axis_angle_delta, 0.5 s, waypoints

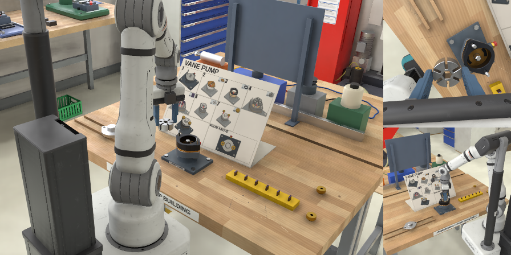R 365 237 1024, 0 1 -100, 94 -33 -1, 51. Base. Camera -474 -720 1675, 63 62 -47, 72 -70 3

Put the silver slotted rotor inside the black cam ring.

position: 7.3 -3.1 -3.3; rotation: -0.09 -0.01 -1.00 4.8; gripper: 4.1
base: 0.0 0.0 0.0
